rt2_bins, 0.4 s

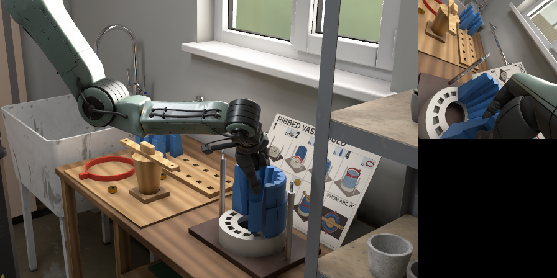R 377 -507 224, 20 -18 -96, 81 58 6, 10, tips 20 35 148, 21 74 150, 8 54 76, -13 51 68. Camera -701 -1155 814, 75 56 -35, 59 -80 0

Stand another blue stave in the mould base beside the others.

0 134 126 126 125 128 141 255 128 128 128 128 128 128 128 128 128 128 128 128
